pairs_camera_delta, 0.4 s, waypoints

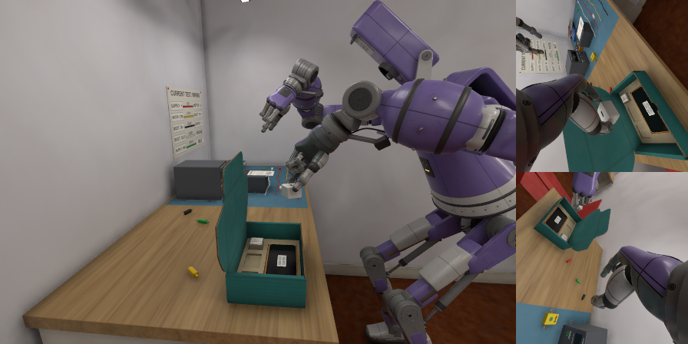R 33 -143 839, -46 78 43, -42 24 -88, 28, tips 15 17 124, 15 76 125, 6 43 74, -10 40 66. L 77 29 576, -59 80 -11, 22 3 -97, 23, tips 16 -21 124, 16 -73 125, 6 -45 63, -10 -43 55. Base. Camera 375, -2 -97 -25

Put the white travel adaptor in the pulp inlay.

R: position x=+0 y=+0 z=+0 thumb thumb_x=+0 thumb_y=+1 thumb_z=+0 index index_x=+0 index_y=+0 index_z=+0 middle middle_x=+0 middle_y=+0 middle_z=+0 ring ring_x=+0 ring_y=+0 ring_z=+0 | L: position x=+0 y=+0 z=+0 grip=-15 thumb thumb_x=+1 thumb_y=-14 thumb_z=-3 index index_x=+1 index_y=+13 index_z=-3 middle middle_x=+0 middle_y=+0 middle_z=+0 ring ring_x=+0 ring_y=+0 ring_z=+0 | base forward=-14 left=+40 turn_left=+0.5
